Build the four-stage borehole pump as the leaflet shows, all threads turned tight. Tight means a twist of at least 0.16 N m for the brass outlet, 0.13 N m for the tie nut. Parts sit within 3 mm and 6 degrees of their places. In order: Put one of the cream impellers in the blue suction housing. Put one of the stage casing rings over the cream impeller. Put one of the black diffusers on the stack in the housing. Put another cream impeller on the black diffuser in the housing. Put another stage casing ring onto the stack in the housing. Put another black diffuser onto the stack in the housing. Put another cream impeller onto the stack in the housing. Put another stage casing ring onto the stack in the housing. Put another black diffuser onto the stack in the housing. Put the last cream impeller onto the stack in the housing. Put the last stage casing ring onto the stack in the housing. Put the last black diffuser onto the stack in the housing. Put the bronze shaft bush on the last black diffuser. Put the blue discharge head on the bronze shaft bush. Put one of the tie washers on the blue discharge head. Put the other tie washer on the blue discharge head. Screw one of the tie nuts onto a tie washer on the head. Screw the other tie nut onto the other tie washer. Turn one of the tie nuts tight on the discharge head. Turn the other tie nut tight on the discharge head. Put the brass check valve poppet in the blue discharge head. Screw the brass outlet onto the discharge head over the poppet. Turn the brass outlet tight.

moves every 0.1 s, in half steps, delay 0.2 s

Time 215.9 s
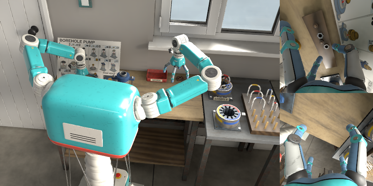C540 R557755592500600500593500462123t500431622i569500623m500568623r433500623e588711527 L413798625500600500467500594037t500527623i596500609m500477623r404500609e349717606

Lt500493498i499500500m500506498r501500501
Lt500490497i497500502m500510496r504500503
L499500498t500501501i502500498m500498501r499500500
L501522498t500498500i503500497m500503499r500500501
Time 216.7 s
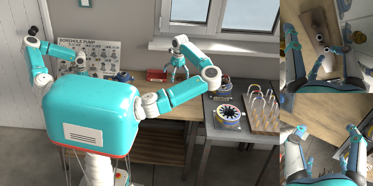C540 R557755592500600500593500462123t500431622i569500623m500568623r433500623e588711527 L413804624500600499466501594025t500521622i592500612m500483622r404500609e350719607

hold
Li503500498
hold
Lt500497501m500503501
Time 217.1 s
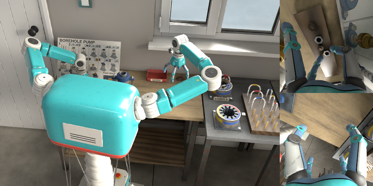C540 R557754592500600500593500462123t500431622i569500623m500568623r433500623e588711527 L413807624500600501467500594029t500521623i593500611m500479623r404500609e351722608

Lt500490500m500510500
Lt500495498i499500500m500507497r501500501
Lt500489495i495500504m500516493r503500503
L501494498t500487493i495500504m500520489r506500505
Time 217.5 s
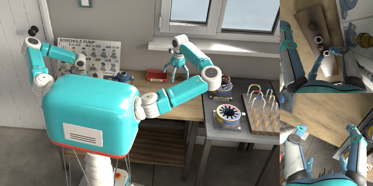C540 R557755592500600500593500462123t500431622i569500623m500568623r433500623e588711527 L413807624500600501467499594024t500518623i596500609m500481623r404500609e351722608

L511462495i495500504m500517492r507500505
L525426493500498500500i495500504m500515492r506500505
L552408486500496500500i495500504r505500504
L577404479500494500500i494500504m500516491r506500504e556450510
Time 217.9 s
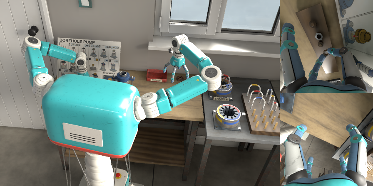C540 R557755592500600500593500462123t500431622i569500623m500568623r433500623e588711527 L415802624500600500466500594012t500513622i591500613m500488621r410500614e351721607

L595406475500494500500i494500504r504500503
L600412471500494500500i494500503
L602418471i494500503r503500502
L604422472500496500500i494500503r501500500
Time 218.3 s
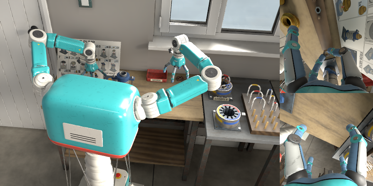C540 R557755592500600500593500462123t500431622i569500623m500568623r433500623e588711527 L430785620500600501463500593012t500513622i585500617m500488621r415500617e362710609

L608426471500494500500
L610430468500494500500i496500502r501500500
L613434467500494500500i496500502r504500502
L615440467500494500500r505500503
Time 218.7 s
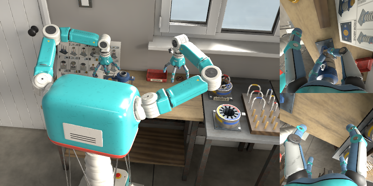C540 R557755592500600500593500462123t500431622i569500623m500568623r433500623e588711527 L456766614500600500459500591012t500513622i578500620m500488621r417500618e382703610

L620452468500494500500
L616470469499494498500r504500502
L588502474
L555528483502496499500
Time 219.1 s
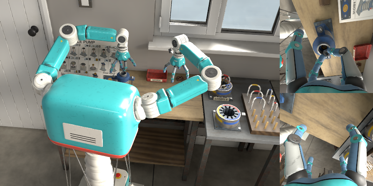C540 R557755592500600500593500462123t500431622i569500623m500568623r433500623e588711527 L482755607499600500455500589012t500513622i575500622m500488621r421500621e407699604

L525526493
hold
hold
hold
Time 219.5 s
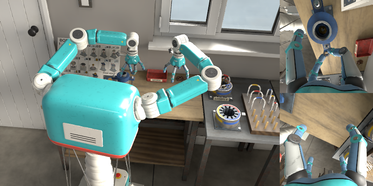C540 R557755592500600500593500462123t500431622i569500623m500568623r433500623e588711527 L493759604499600500453500588012t500513622i575500622m500488621r423500622e421702599

hold
Li507500497r495500497
Li508500496r492500496
Li508500496r492500496
Li508500495r492500495
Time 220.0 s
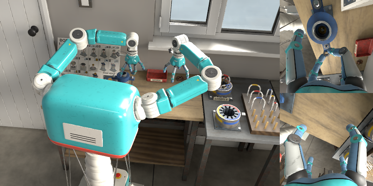C540 R557755592500600500593500462123t500431622i569500623m500568623r433500623e588711527 L493759604500600500453500588012t500513622i576500621m500488621r423500621e421702599

Li508500495
Li507500495r496500497
Li507500495r495500496
Li505500496r495500496
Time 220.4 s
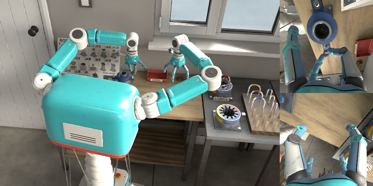C540 R557755592500600500593500462123t500431622i569500623m500568623r433500623e588711527 L493759604500600500453500588012t500513622i586500616m500488621r413500616e421702599

hold
hold
L499510498504500499500
L499524498508500498500
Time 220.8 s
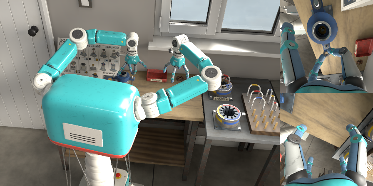C540 R557755592500600500593500462123t500431622i569500623m500568623r433500623e588711527 L493759604500600500453500588012t500513622i593500611m500488621r408500612e421702599

L499524498
L499514498
L499510498
L499508498
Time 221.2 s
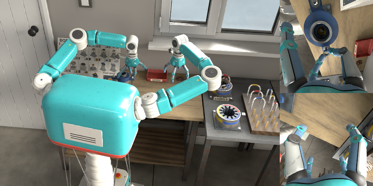C540 R557755592500600500593500462123t500431622i569500623m500568623r433500623e588711527 L493763604501600504453497588012t500513622i593500611m500488621r408500611e421703600

L499506498
L499504498500504500500
L499502498500522500500
L499498498500548500500
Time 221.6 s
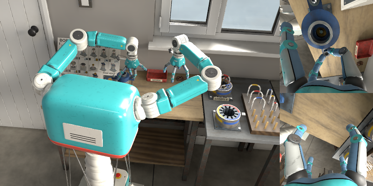C540 R557755592500600500593500462123t500431622i569500623m500568623r433500623e588711527 L493765604501600504453497588012t500513622i593500611m500488621r408500611e421704600

L499496498500578500500
L499498498499598498500
L499498498499608498500
L501496498501604498500
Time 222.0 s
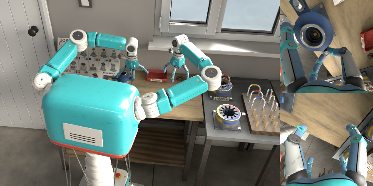C540 R557755592500600500593500462123t500431622i569500623m500568623r433500623e588711527 L493766604501600503486497599012t500513622i593500611m500488622r408500611e420706601

L501498498501564498500
L501496498500522500500
L501496498500504500500
hold
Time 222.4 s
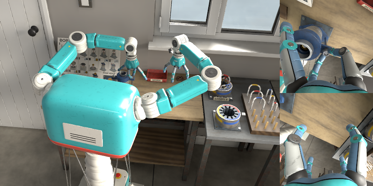C540 R557755592500600500593500462123t500431622i569500623m500568623r433500623e588711527 L493766604504600501551497586012t500513622i594500610m500488622r408500611e419710603

hold
Lt500492496i503500497m500512494r496500496
Lt500497499i501500499m500504498r499500499
Lt500501500i500500501m500499500r501500501
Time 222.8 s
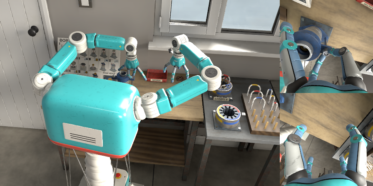C540 R557755592500600500593500462123t500431622i569500623m500568623r433500623e588711527 L493766604504600501553497585012t500513622i594500610m500488622r407500611e419710603

Lt500502500m500498500r502500502
Lt500503500m500497500
Lt500504500m500496500
Lt500505500i501500499m500495500r498500499
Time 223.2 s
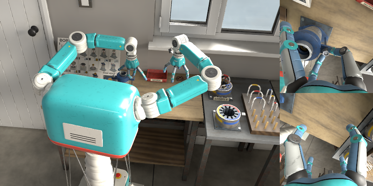C540 R557755592500600500593500462123t500431622i569500623m500568623r433500623e588711527 L493766604504600501552497585015t500515622i595500610m500486622r407500611e419710603

Lm500495501r497500498
Lt500503501i502500498m500496501
Lr499500499
L498492499r499500499
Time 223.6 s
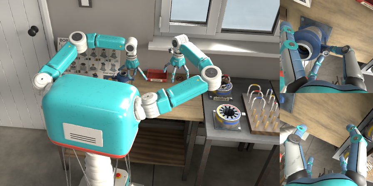C540 R557755592500600500593500462123t500431622i569500623m500568623r433500623e588711527 L493766604504600501552497585027t500520622i595500609m500480623r405500609e419710603

L494462500500498500500
L480434503500496500500m500499500r498500498
L437440513501490502500
L396466522499484502500
L375492529499484502500e382480530
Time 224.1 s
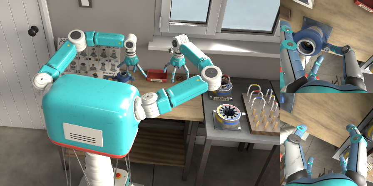C540 R557755592500600500593500462123t500431622i569500623m500568623r433500623e588711527 L491759605504600501551497586029t500521623i596500609m500479623r405500610e417706603

L373508530499486502500
L374518525499486502500
R499498498 L377524527498486501500
L377532529499488502500
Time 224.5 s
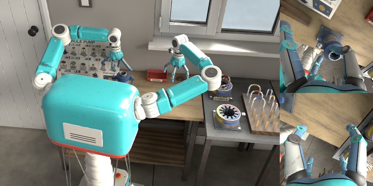C540 R557755592500600500593500462123t500431622i569500623m500568623r433500623e588711527 L466756610503600501541498591029t500521623i596500609m500478623r405500610e393702609

L379538526501488502500
L383544525501488502500
L386552524499488502500
L390562523499488502500
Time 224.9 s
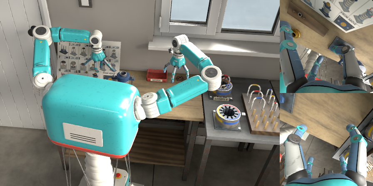C540 R557755592500600500593500462123t500431622i569500623m500568623r433500623e588711527 L442762616502600501533499594029t500521623i596500609m500478623r405500610e366705609

L397570524500488500500e417528468
L408584521500488500500
L426592516499488502500
L453586509499492502500
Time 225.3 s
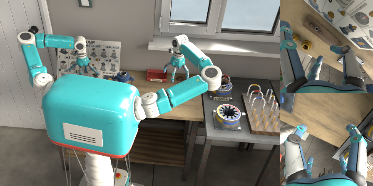C540 R557755592500600500593500462123t500431622i569500623m500568623r433500623e588711527 L415777622501600500523499597029t500521623i596500608m500478623r405500610e346712603

L476570504500494500500
L490540501
hold
hold
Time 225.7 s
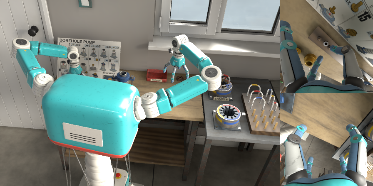C540 R557755592500600500593500462123t500431622i569500623m500568623r433500623e588711527 L403796624500600499516501599029t500521623i596500608m500478623r405500610e339720600

hold
hold
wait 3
L499522498502500501500
L499544498
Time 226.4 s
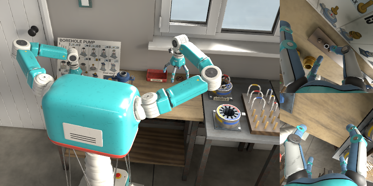C540 R557755592500600500593500462123t500431622i569500623m500568623r433500623e588711527 L403798624501600500516500599029t500521623i596500608m500478623r405500610e339721600

L498544499
L498532499
L499516498
hold
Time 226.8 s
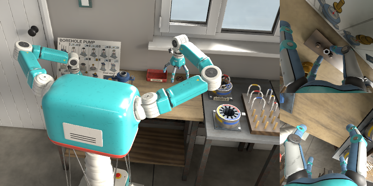C540 R557755592500600500593500462123t500431622i569500623m500568623r433500623e588711527 L403806624500600500516500599029t500521623i596500608m500478623r405500610e340725602

L499500498t500501500
hold
Lt500496500m500503500
Lt500490500m500511500
L499500498t500496499i499500501m500507498r499500499
Lt500491495i496500504m500515493r502500501
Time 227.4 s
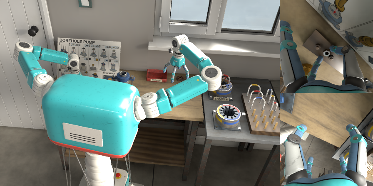C540 R557755592500600500593500462123t500431622i569500623m500568623r433500623e588711527 L403807624500600501516499599028t500521623i596500608m500479623r405500610e340726602

L499494498t500487493i495500504m500519489r505500504
L507466496500494500500i495500504m500516492r506500505e504478499
L521432494500488500500i495500504r504500503
L546414486500482500500i495500504r503500502
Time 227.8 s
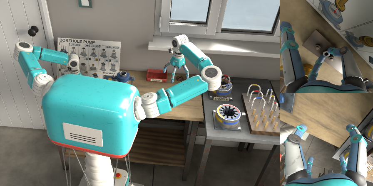C540 R557755592500600500593500462123t500431622i569500623m500568623r433500623e588711527 L403807624500600500516500599013t500514621i594500611m500488620r409500613e340726602

L571410479500478500500i494500504
L586414475498476501500i494500504m500516491r502500502
L594418473498474501500i494500504r503500502
L596424472501474502500i494500503r502500501e583458523
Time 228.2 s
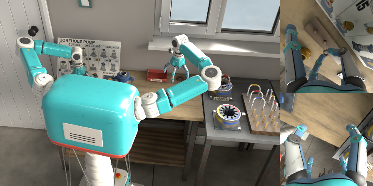C540 R557755592500600500593500462123t500431622i569500623m500568623r433500623e588711527 L412791622500600501503499600012t500512622i588500616m500487622r414500617e345718604

L597428470501474502500
L601432469500474500500
L602434471499474498500i496500502r496500498
L602438471500474500500
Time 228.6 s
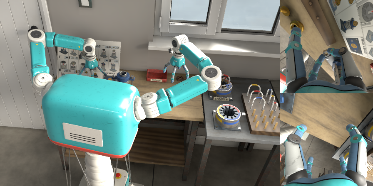C540 R557755592500600500593500462123t500431622i569500623m500568623r433500623e588711527 L434774616499600500483499599012t500512622i580500620m500487621r419500620e363710609

L602444471500472500500
L586460475500472500500
L563478481502476499500
L532490489502486499500
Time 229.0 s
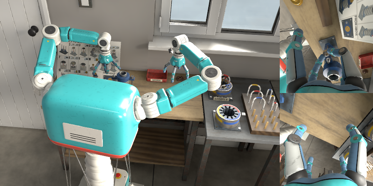C540 R557755592500600500593500462123t500431622i569500623m500568623r433500623e588711527 L456761610499600500463500593012t500512622i577500621m500487621r416500618e385703610

L509496495i499500500r501500500
hold
L498498499499500498500r502500501
Lr504500502
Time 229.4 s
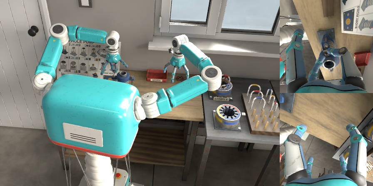C540 R557755592500600500593500462123t500431622i569500623m500568623r433500623e588711527 L465759607499600501453499588012t500512622i576500622m500487621r415500618e394701608

Li507500497r496500497
Li508500496r494500496
Li508500496r492500495
Li508500495r492500495
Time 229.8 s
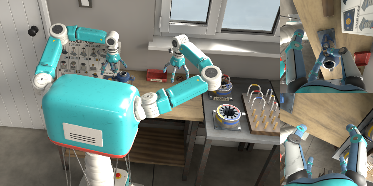C540 R557755592500600500593500462123t500431622i569500623m500568623r433500623e588711527 L465759607500600500453500588012t500512622i576500621m500487621r418500619e393701608

Li508500495r494500495
Li508500495
Li507500495r497500498
Lr495500496
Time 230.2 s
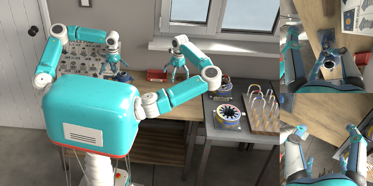C540 R557755592500600500593500462123t500431622i569500623m500568623r433500623e588711527 L465759607500600500453500588012t500512622i586500616m500487621r409500613e393701608

hold
hold
L499512496
L499526496502500499500
L499524496
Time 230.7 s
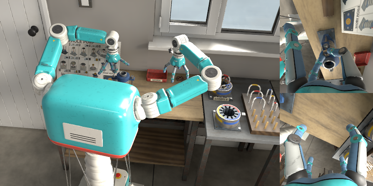C540 R557755592500600500593500462123t500431622i569500623m500568623r433500623e588711527 L465759607500600500453500588012t500512622i591500613m500487621r403500608e393701608

L499514496
L499510498
L499508498
L499506498
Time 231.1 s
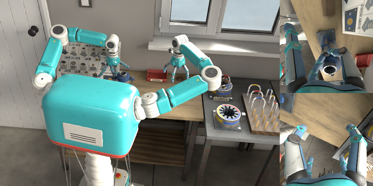C540 R557755592500600500593500462123t500431622i569500623m500568623r433500623e588711527 L465764607500600501453499588012t500512622i591500613m500487621r403500608e393703609

L499504498500504500500
L499502498500524500500
L499500498500548500500
L499498498500576500500
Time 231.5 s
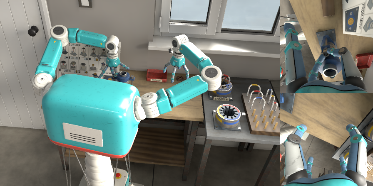C540 R557755592500600500593500462123t500431622i569500623m500568623r433500623e588711527 L465766607500600501454499589012t500512622i591500613m500487621r403500608e393704610

L501498498500598500500
L501498498499608498500e497514505
L501498496501604498500
L501496496501564498500
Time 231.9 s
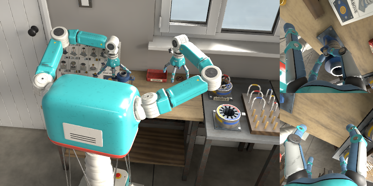C540 R557755592500600500593500462123t500431622i569500623m500568623r433500623e588711527 L465766607500600501495499600012t500512622i591500613m500487621r403500608e393707611

L501498498500522500500
hold
L501496498500500500500
hold
